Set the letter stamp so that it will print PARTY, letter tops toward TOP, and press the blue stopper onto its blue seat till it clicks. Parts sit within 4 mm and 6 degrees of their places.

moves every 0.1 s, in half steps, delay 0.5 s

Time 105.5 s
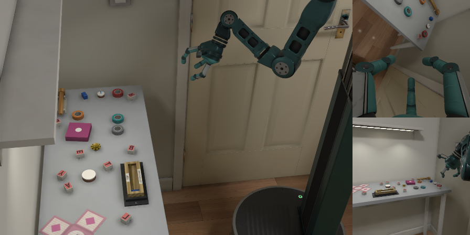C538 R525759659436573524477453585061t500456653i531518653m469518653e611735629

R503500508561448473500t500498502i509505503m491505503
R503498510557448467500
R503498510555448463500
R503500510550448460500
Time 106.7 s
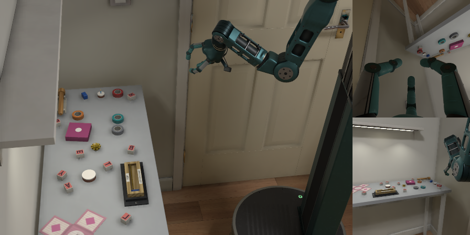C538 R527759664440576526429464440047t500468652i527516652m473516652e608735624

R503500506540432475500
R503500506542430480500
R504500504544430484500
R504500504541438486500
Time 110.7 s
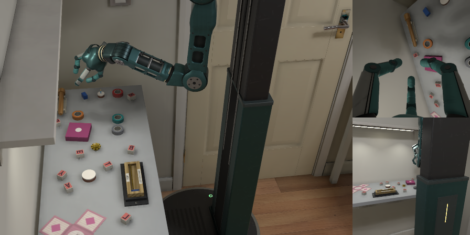C538 R420759635444582513559550437047t500468652i527516652m472516652e526738610

R502540501e500538500
R500554500e502544501
R498554499e503544499
R498548499e502544501
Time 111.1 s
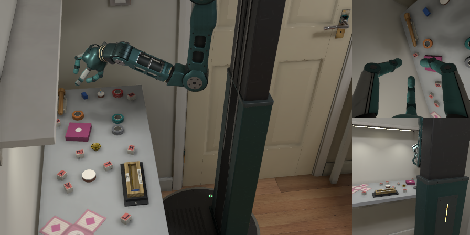C538 R420760635444582513559550437047t500468652i527516652m472516652e526738610

R500544500e500544500
R502540501e500544500
R502530501e497544501
hold
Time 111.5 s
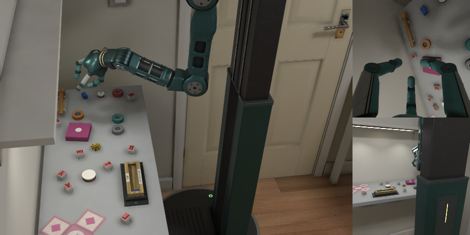C538 R420768635444582513559550437047t500468652i527516652m472516652e526746610

hold
hold
hold
hold
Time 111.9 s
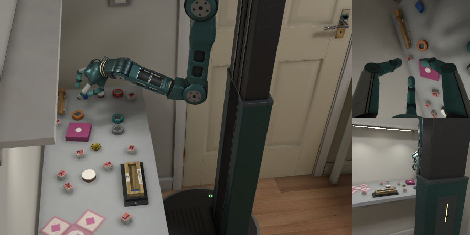C538 R420777635444582513559550437047t500468652i527516652m472516652e526755610

R498498499501500498500
R492494498498500493500
R472490495496498480500
R448490492492494466500
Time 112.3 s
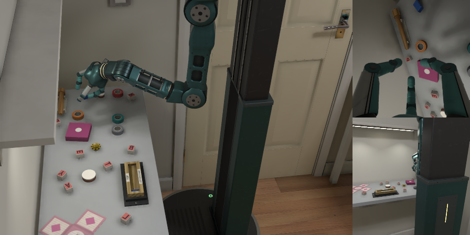C538 R420778635444582513559550437047t500468652i527516652m472516652e526756610

R424494488491492455500
R412498486491490451500
R414500485491492451500
R431508486491492455500
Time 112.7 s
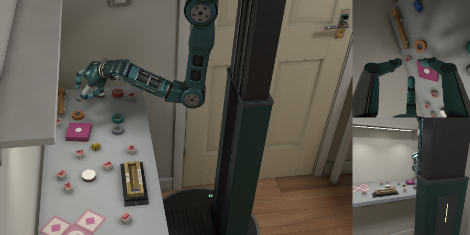C538 R418777635449585512562546436047t500468652i528516652m472516652e521756610

R452540491495494465500
R472572495495496475500
R488582498498500487500
R492568498499500496500
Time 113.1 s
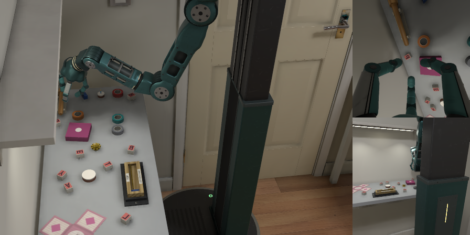C538 R403777632480598504577518438047t500468652i528516652m472516652e490747613

R494546498
R492526498
R494514500
R496508499
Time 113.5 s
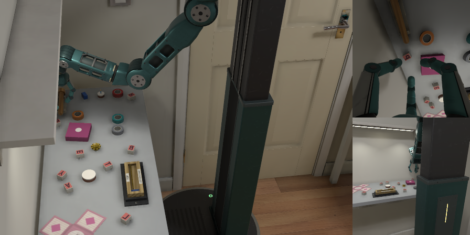C538 R396788631500600500580500440047t500468652i528516652m472516652e476739614

hold
hold
R500500500
hold
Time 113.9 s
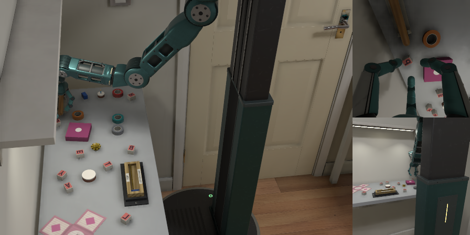C538 R395795630500600500580500441047t500468652i528516652m472516652e475738614

hold
R500508500
R500516500
R500530500
R498538499
R498538499
R499532497
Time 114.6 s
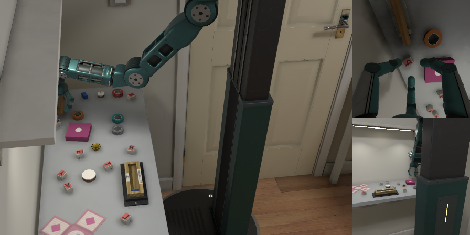C538 R394796630500600500580500440047t500468652i528516652m472516652e475738614

R501524498500500500500
R500516500
R499508502
R499504502
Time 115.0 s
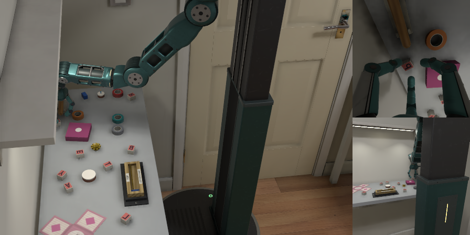C538 R394804630500600500580500440047t500468652i528516652m472516652e474738614

R500502500
hold
hold
Rt500513500m509495501
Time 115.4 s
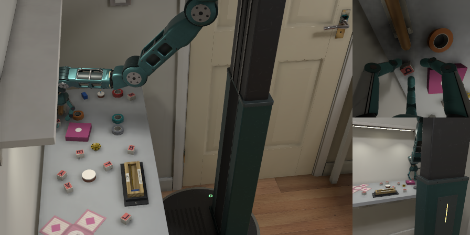C538 R394807630500600500580500440047t500468652i528516652m472516652e473737614

hold
Rt500510500m509495500
hold
Rt500501500m504498500
Rt500502499m505497499
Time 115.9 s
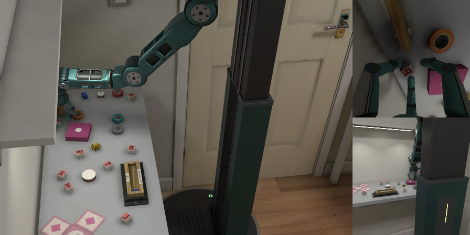C538 R394807630500600500580500440045t500470653i528516652m473515652e473737614

Rt500503499m507496498
Rm507496497
Rt500504499m508496497
Rt500505498m508496496
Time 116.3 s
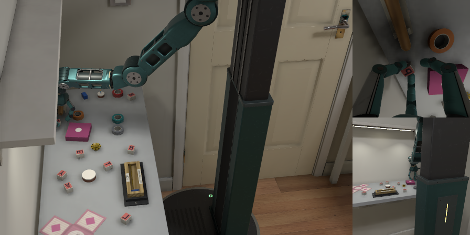C538 R394807630500600500580500440033t500479653i528516652m481511653e473737614

Rt500506498
hold
hold
R502496501
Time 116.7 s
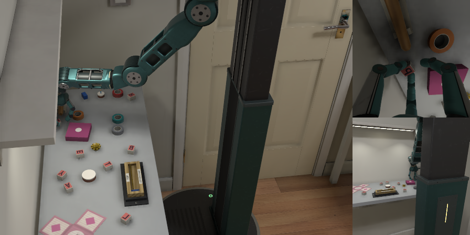C538 R394807630500600500580500440032t500479653i528516652m483510653e473737614

R504486499
R509462499499500502500
R513438494500502506500
R514436477503502524500
R516448451504502541500
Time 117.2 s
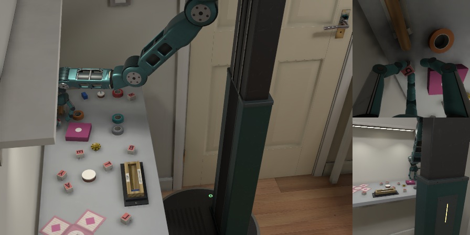C538 R394807630500600500580500440031t500479653i528516652m483510653e473737614

R524472411502500540500
R528490381498498527500
R527510376495496490500
R525524390496498459500
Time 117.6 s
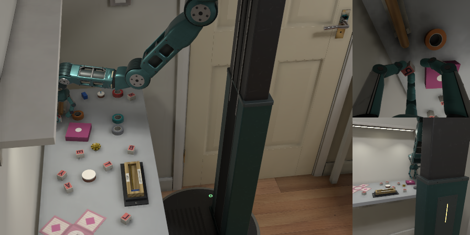C538 R396798629496600500580503440031t500479653i528516652m483510653e480742613

R515546427500500456500
R512566464500500468500
R506558489499500483500
R499534497499500496500
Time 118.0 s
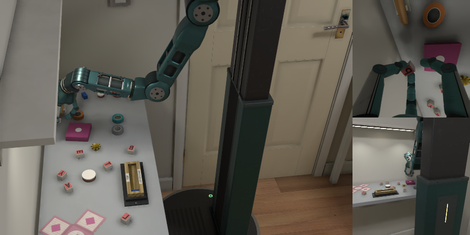C538 R401794607477597500578519440031t500479653i528516652m483510653e493749605

R496516501
R496510501
hold
R498502499
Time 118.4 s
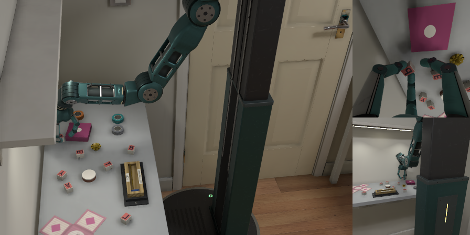C538 R404805597500600500580500440031t500479653i528516652m483510653e483743600

hold
R500500500
hold
hold
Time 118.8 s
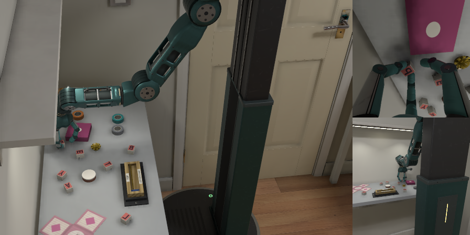C538 R403807597500600500580500440031t500479653i528516652m483510653e482743600

Rt500501500m499500500
Rt500501500
Rt500499500
Rt500499500i501501500
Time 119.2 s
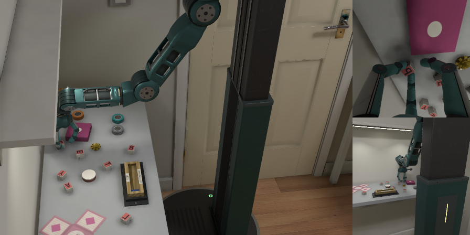C538 R403807597500600500580500440031t500479653i528516652m483510653e482743600

R500498500t500498500i502501500m499500500
Rt500497500i503502500m498501500
R502494501t500492499i506503500m494504499
R504486501t500490499i506504500m491505499
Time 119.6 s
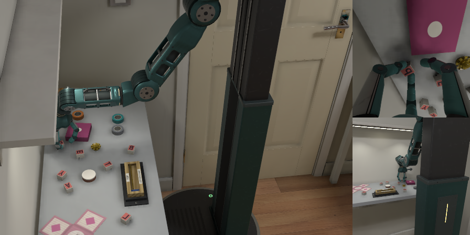C538 R403807597500600500580500440033t500478653i528516652m481511653e482743600

R506464500t500493499i504502500
R506442500502504501500i501500500m495503500
R503438499507518504500i498499500
R498450499513536506500i497498500
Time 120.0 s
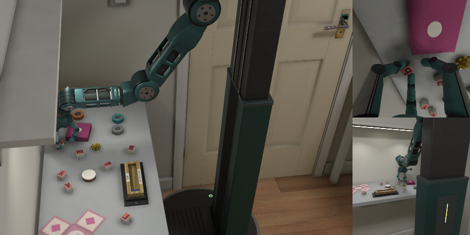C538 R403806597500600500580500440043t500473653i532518652m478512652e482743600

R493472496519554512500i496498500
R491490495524564518500i496498500
R489504496518550516500i496498500
R486508498510528509500
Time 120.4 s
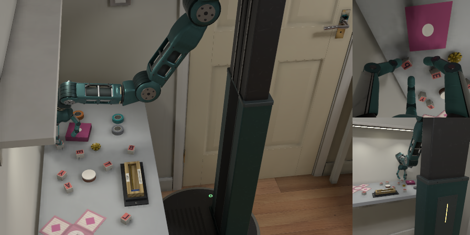C538 R404796598498600503575503434052t500468652i533519652m472516652e483743600

R490508499503512503500
R494504500
hold
R498502499
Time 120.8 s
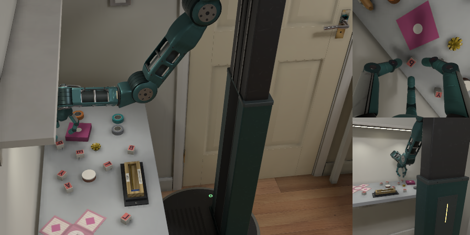C538 R402794597491598518545520413049t500468652i529517652m472516652e478739593

hold
hold
hold
R499506502
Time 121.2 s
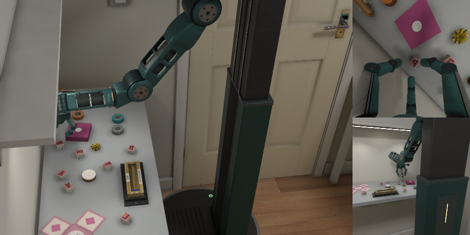C538 R401795597491598519542521412048t500468652i528516652m472516652e476737592

R499516502
R497528503
R496536505
R496538505
R497534503
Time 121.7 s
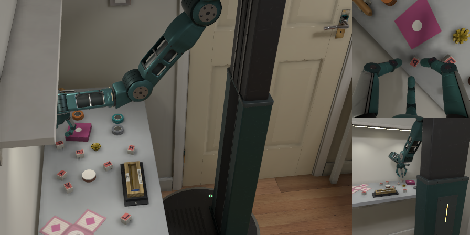C538 R401795597491598519542520412048t500468652i528516652m472516652e476737592

R497524503
R499516502
hold
R500504500
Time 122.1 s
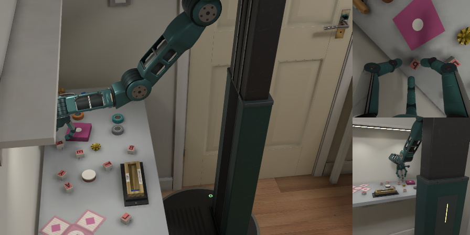C538 R400802598491598519542521412048t500468652i528516652m472516652e474735592

hold
hold
hold
Ri492496500m508496500
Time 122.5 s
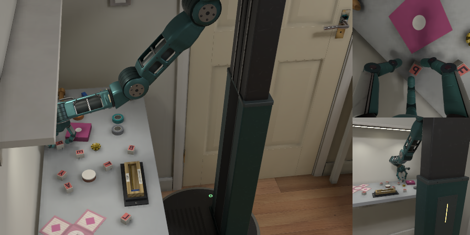C538 R400806598491598519542520412048t500468652i528516652m472516652e473734592

hold
hold
hold
Ri498499500m502499500
Ri497498500m503498500
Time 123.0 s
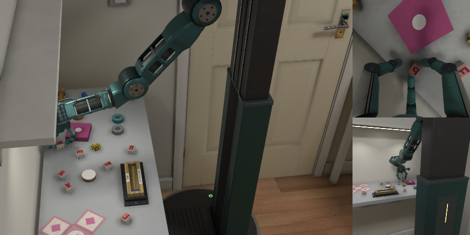C538 R400806598491598519542520412046t500468652i527516652m473516652e472734592

Ri496498500m504498500
Ri495497500m505497499
hold
Ri495497498m505497498
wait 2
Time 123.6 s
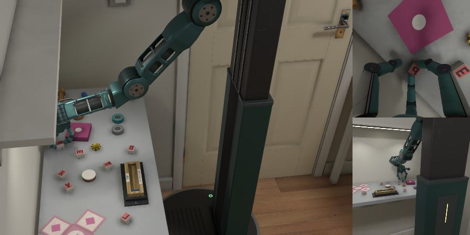C538 R400806598491598519542520412037t500468652i521512654m479512653e472734592

R500496500
R500484500e502484501
R500466500e500466500
R500450500e502456501
R500446500e504458501
R500450500e502460501
R500460500e500458500
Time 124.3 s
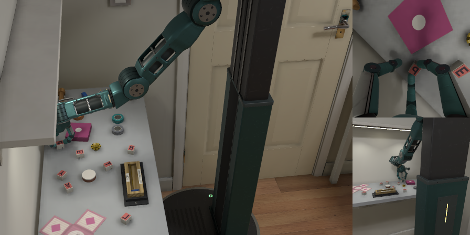C538 R400805598491598519542520412036t500468652i520512653m479512653e473734592

R500476500e496458499
Re496474499
hold
hold
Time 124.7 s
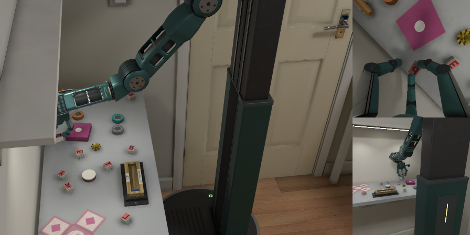C538 R400793598491598519542521412036t500468652i520512653m479512653e473725592

hold
hold
R502496501
R506490500499506504500
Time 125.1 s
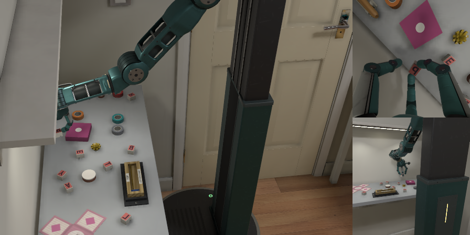C538 R400791598491598519542520412036t500468652i520512653m479512653e472719592

R516484497489524513500
R526480492479544527500
R533482488470556534500
R537488484464562539500
R542494482461564536500
